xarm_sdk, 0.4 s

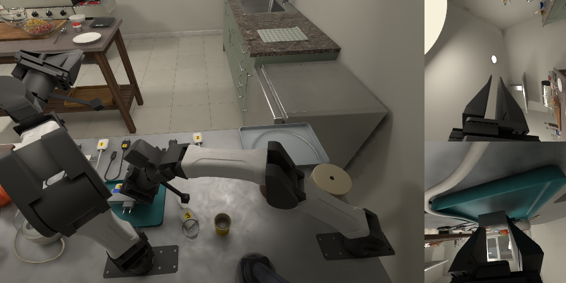R 240 314 41, 9 69 -71, -99 11 -2, 44. L 444 409 409, 88 -29 39, 48 39 -79, 15. Camera -93 99 640, 67 -3 -74, -7 -100 -3
right.set_servo_cartesian([240.0, 314.0, 41.1, -178.8, 44.4, -95.2])
right.set_gripper_position(494)
left.set_servo_cartesian([443.8, 408.5, 409.1, -63.6, 28.5, -94.8])
left.set_gripper_position(170)

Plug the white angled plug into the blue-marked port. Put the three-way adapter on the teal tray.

right.set_servo_cartesian([239.7, 309.0, 19.5, -178.4, 42.9, -95.1])
right.set_gripper_position(379)
left.set_servo_cartesian([443.8, 408.6, 409.1, -63.6, 28.5, -94.8])
